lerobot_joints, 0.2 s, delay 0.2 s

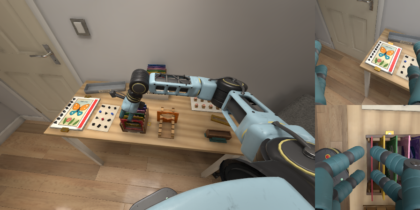R joints 71 36 -76 105 74 -73 96, 489 -30 963, 18 36 -92, 87 -50 -2, 6, tips 19 -11 131, 19 11 131, -19 12 131, -19 -12 131. L joints 4 46 54 141 -112 92 -78, 413 404 1243, 93 -4 -36, -4 -100 1, 112, tips 19 66 131, 19 -66 131, -19 -66 131, -19 66 131. Torso joints 723. Base. Head -24 49. Camera 124 -30 1420, 60 -27 -75, -41 -91 0
{"right_j1.pos": 70.5, "right_j2.pos": 35.9, "right_j3.pos": -75.6, "right_j4.pos": 104.5, "right_j5.pos": 74.0, "right_j6.pos": -72.8, "right_j7.pos": 96.3, "right_grip.pos": 5, "right_thumb_x.pos": 18.6, "right_thumb_y.pos": -11.4, "right_thumb_z.pos": 131.2, "right_index_x.pos": 18.6, "right_index_y.pos": 10.9, "right_index_z.pos": 130.7, "right_middle_x.pos": -18.6, "right_middle_y.pos": 11.8, "right_middle_z.pos": 130.9, "right_ring_x.pos": -18.6, "right_ring_y.pos": -11.5, "right_ring_z.pos": 131.2, "left_j1.pos": 4.4, "left_j2.pos": 46.0, "left_j3.pos": 53.8, "left_j4.pos": 140.9, "left_j5.pos": -111.8, "left_j6.pos": 92.4, "left_j7.pos": -78.4, "left_grip.pos": 100, "left_thumb_x.pos": 18.6, "left_thumb_y.pos": 66.1, "left_thumb_z.pos": 131.0, "left_index_x.pos": 18.6, "left_index_y.pos": -66.1, "left_index_z.pos": 131.0, "left_middle_x.pos": -18.6, "left_middle_y.pos": -66.1, "left_middle_z.pos": 131.0, "left_ring_x.pos": -18.6, "left_ring_y.pos": 66.2, "left_ring_z.pos": 131.0, "t1.pos": 722.8, "forward.pos": 0.0, "left.pos": 0.0, "turn_left.pos": 0.0, "pan.pos": -23.9, "tilt.pos": 48.9}

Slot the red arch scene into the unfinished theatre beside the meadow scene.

{"right_j1.pos": 71.8, "right_j2.pos": 39.0, "right_j3.pos": -73.6, "right_j4.pos": 108.2, "right_j5.pos": 76.5, "right_j6.pos": -75.0, "right_j7.pos": 96.6, "right_grip.pos": 52, "right_thumb_x.pos": 18.6, "right_thumb_y.pos": -40.8, "right_thumb_z.pos": 131.2, "right_index_x.pos": 18.6, "right_index_y.pos": 41.1, "right_index_z.pos": 130.8, "right_middle_x.pos": -18.6, "right_middle_y.pos": 40.9, "right_middle_z.pos": 130.9, "right_ring_x.pos": -18.6, "right_ring_y.pos": -41.6, "right_ring_z.pos": 131.2, "left_j1.pos": 4.4, "left_j2.pos": 46.0, "left_j3.pos": 53.9, "left_j4.pos": 141.0, "left_j5.pos": -111.7, "left_j6.pos": 92.5, "left_j7.pos": -78.4, "left_grip.pos": 100, "left_thumb_x.pos": 18.6, "left_thumb_y.pos": 66.1, "left_thumb_z.pos": 131.0, "left_index_x.pos": 18.6, "left_index_y.pos": -66.2, "left_index_z.pos": 131.0, "left_middle_x.pos": -18.6, "left_middle_y.pos": -66.2, "left_middle_z.pos": 131.0, "left_ring_x.pos": -18.6, "left_ring_y.pos": 66.2, "left_ring_z.pos": 131.0, "t1.pos": 722.8, "forward.pos": -0.2, "left.pos": -0.2, "turn_left.pos": 0.0, "pan.pos": -23.9, "tilt.pos": 48.9}
